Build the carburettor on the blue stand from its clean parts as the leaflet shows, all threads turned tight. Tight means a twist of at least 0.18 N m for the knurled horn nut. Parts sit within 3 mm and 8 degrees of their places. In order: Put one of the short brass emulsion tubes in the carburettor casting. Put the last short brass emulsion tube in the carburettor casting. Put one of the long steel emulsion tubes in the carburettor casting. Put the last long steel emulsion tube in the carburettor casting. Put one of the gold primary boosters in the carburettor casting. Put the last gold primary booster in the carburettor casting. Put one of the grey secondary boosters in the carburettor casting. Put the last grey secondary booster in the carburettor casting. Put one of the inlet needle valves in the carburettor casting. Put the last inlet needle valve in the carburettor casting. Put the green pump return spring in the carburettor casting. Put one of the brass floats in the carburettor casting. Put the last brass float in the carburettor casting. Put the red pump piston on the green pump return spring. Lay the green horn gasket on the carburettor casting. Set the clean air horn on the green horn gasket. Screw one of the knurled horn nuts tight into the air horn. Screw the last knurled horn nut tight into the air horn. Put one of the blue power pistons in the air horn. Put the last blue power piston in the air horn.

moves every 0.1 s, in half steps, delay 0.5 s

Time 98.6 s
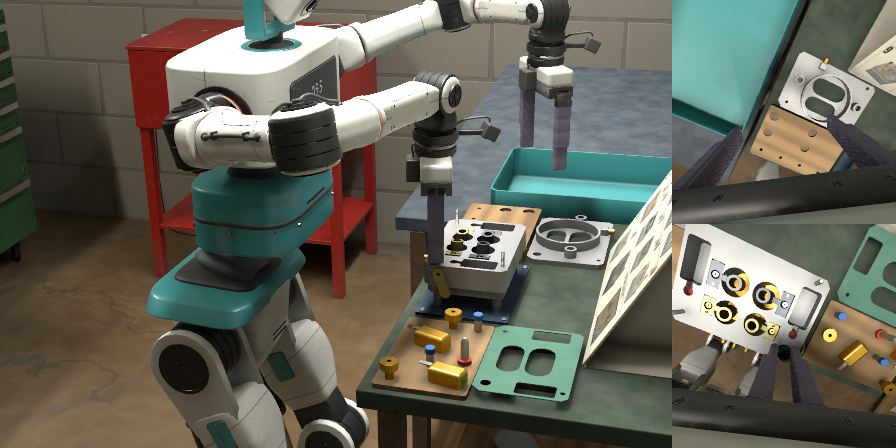C523 R529678633500600500493500400018e482608574 L585666715500600500526500403128e551609781

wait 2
R499490498500502500500
R501478493500504500516
R501474466500510500500
R500480435500518500500
R498490413500522500500
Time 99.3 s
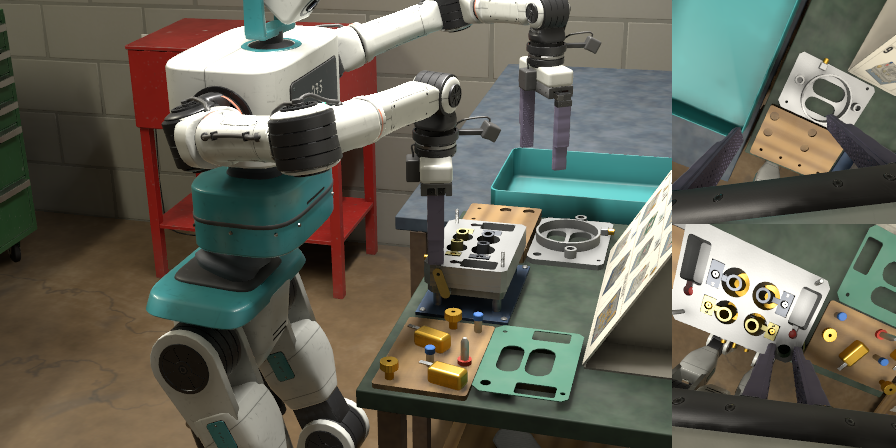C523 R529678633500600500493500400026e482608574 L585666715500600500526500403128e551609781

R499500402500522500500e443508468
R500508399500520500500e442510471
R499512397497520499500
R499518397497520499500
R498522400498520501500
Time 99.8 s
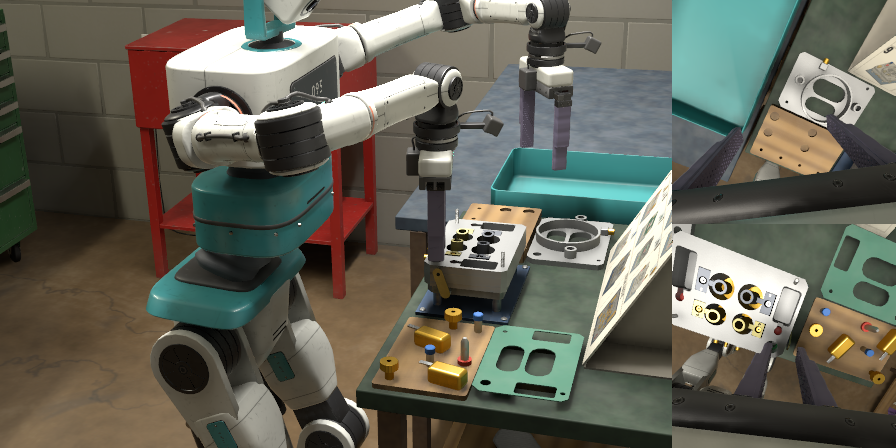C523 R529674626500600500485500401042e477607571 L585666715500600500526500403128e551609781

R499526402498520501500
R501532405498520501500
R500540417500520500500
R500546430499518498500e481514494
R500542455497514499500e489510497
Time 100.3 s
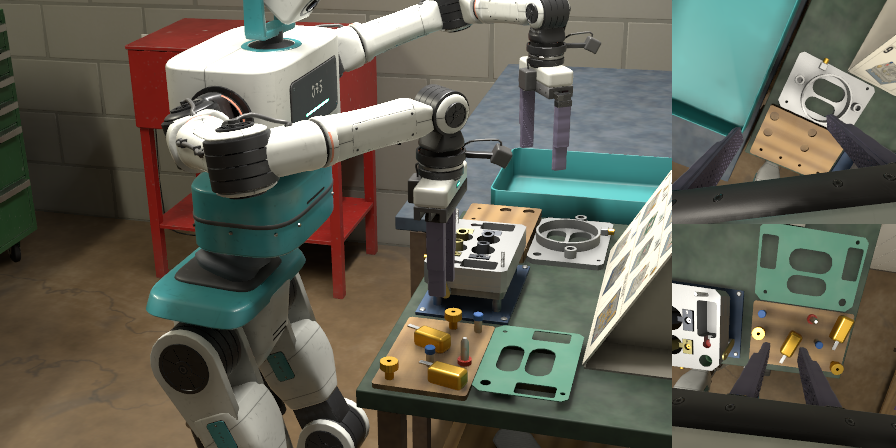C523 R528676598500600500466500406042e461612563 L585666715500600500526500403128e551609781

R500532482497508499500e497504499
R501518497e497504499
R501504502
hold
hold
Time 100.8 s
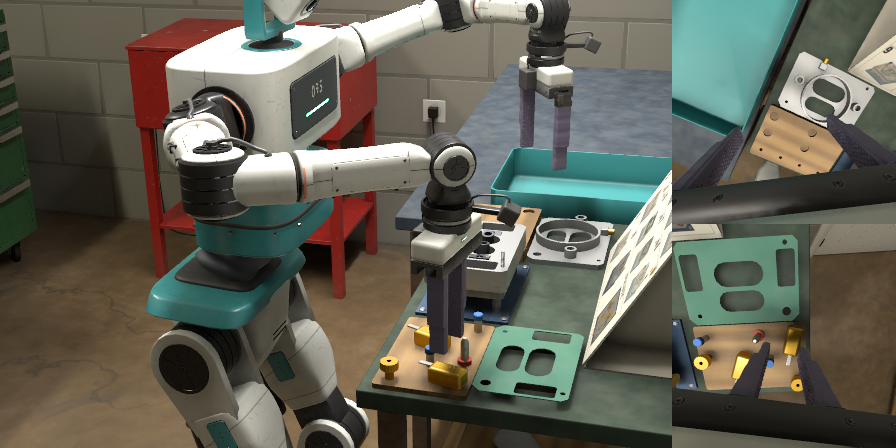C523 R528686573500600501449500414042e453617561 L585666715500600500526500403128e551609781

hold
R500508500
R502516499
R502518499
R500516500
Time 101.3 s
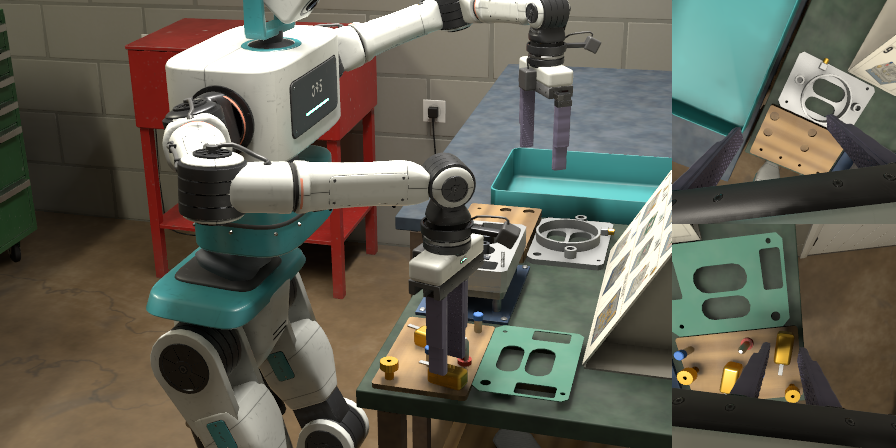C523 R527690571500600500446500416042e453618560 L585666715500600500526500403128e551609781

hold
R500502500
R501500502500500500480
hold
R500500500
hold
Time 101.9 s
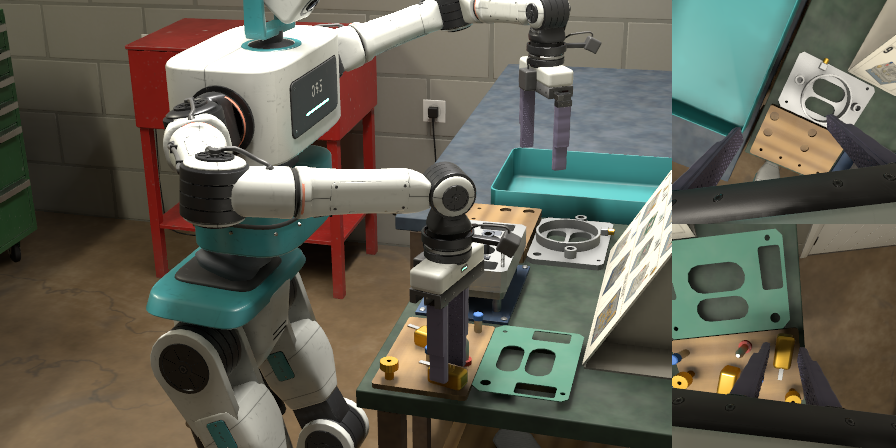C523 R528694571500600499446500416042e453619560 L585666715500600500526500403128e551609781

hold
hold
R500498500500500500494
R500484500
R502466504500498500500
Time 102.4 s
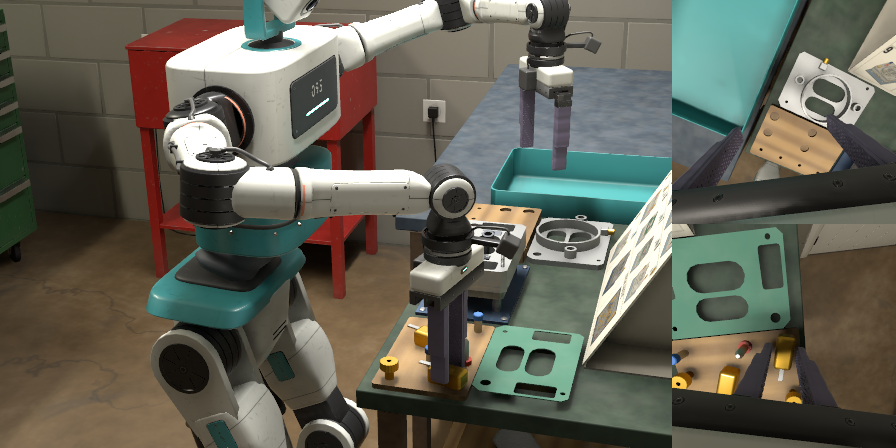C523 R528694571500600499446500416027e454619560 L585666715500600500526500403128e551609781

R505444518500496500500
R510426533500496500500
R516424553500496500500
R520432566501494502500e537464515
R524444578501494502500
R526454586500494500500
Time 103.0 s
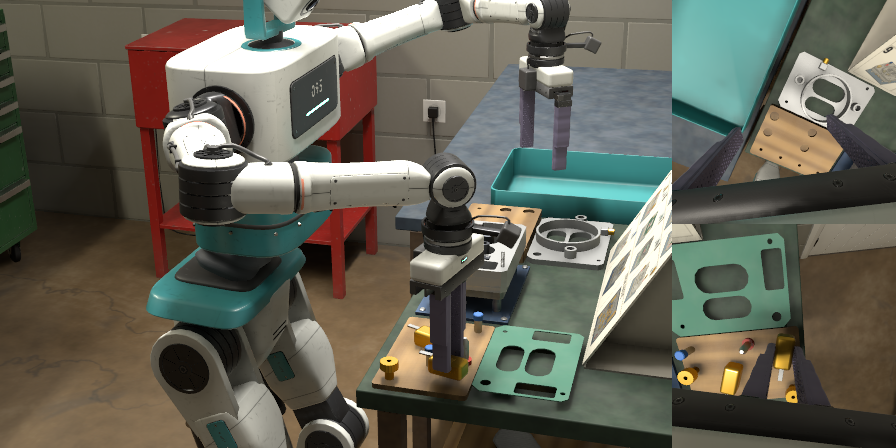C523 R528689572500600500446500416027e453618560 L585666715500600500526500403128e551609781

R527464592500494500500
R529470593502494499500
R529476593503494501500
R529482593500494500500e559476541
R529488595500494500500e559478546
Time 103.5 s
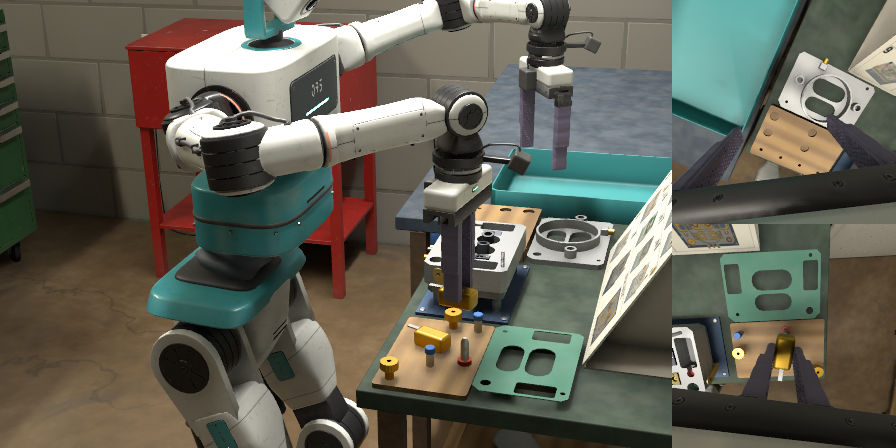C523 R533670589500600499451499413027e461610564 L585666715500600500526500403128e551608781

R530490597502494499500e559484549
R531496596502494499500e560486555
R531500596502494499500e557490559
R530504597502492499500e554492562
R529508595502492499500
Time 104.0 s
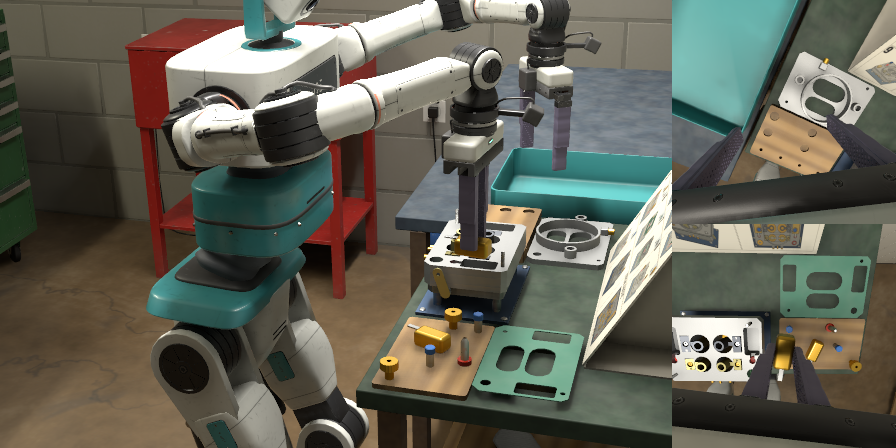C523 R542664615500600499456499410027e478604573 L585666715500600500526500403128e551609781

R528516594500494500500
R529522591499494498500
R526532581501494497500
R520538566502494499500
R512536537502496499500
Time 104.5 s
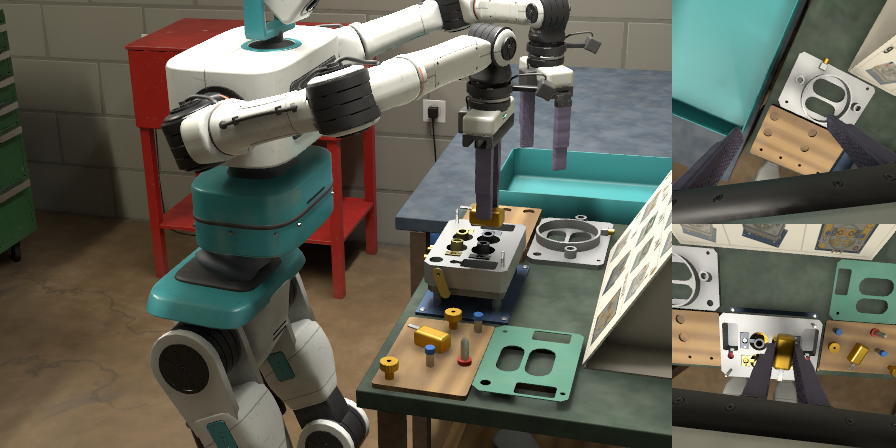C523 R550663642500600499462499407027e495600589 L585666715500600500526500403128e551609781

R505528513
R501514502502498499500
R500504500
hold
hold
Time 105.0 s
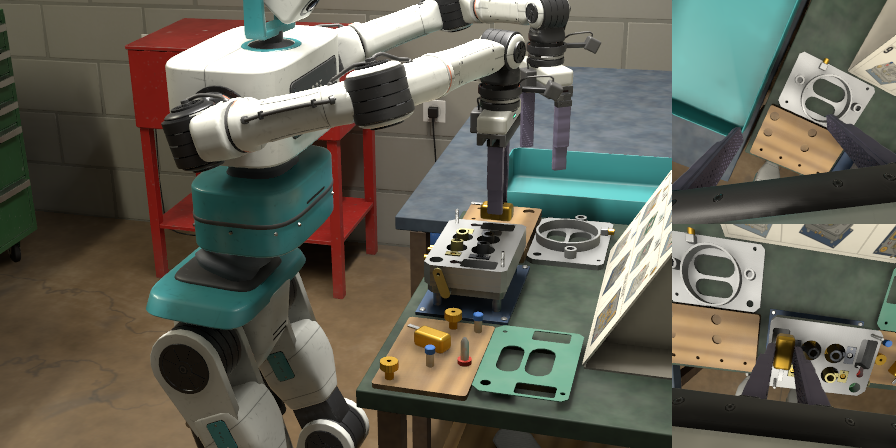C523 R557671664499600499467499405027e507604607 L585666715500600500526500403128e551609781

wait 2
R502502499
hold
R500504500
R500506500
R500508500
R500510500
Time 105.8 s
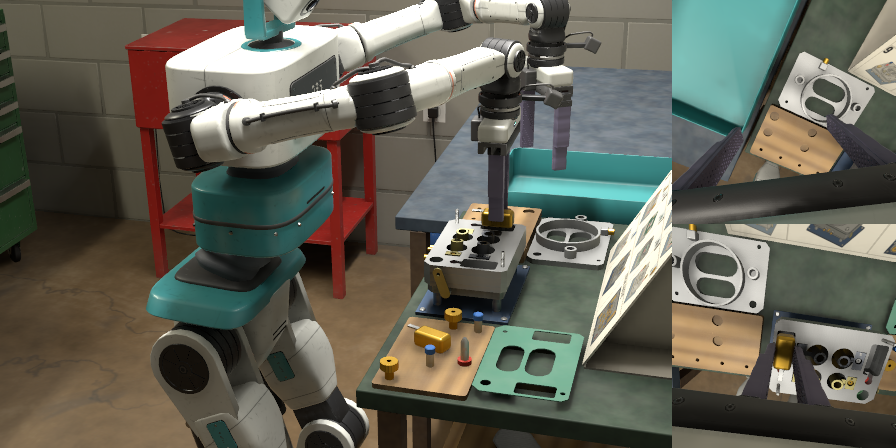C523 R558674664500600500468500405027e508606608 L585666715500600500526500403128e551609781

R500512500
R500512500
R500510500
R500506500
hold
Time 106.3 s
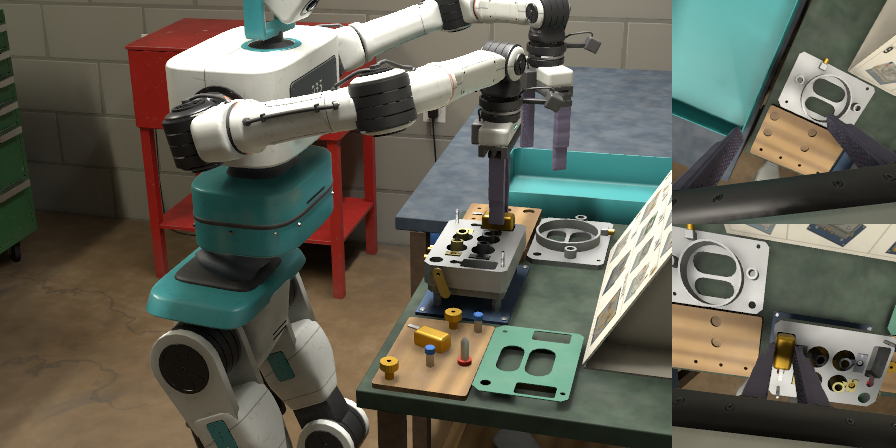C523 R558676664500600500468500405027e508606608 L585666715500600500526500403128e551609781

hold
R500500500500500500510
R500500500500500500508
hold
hold
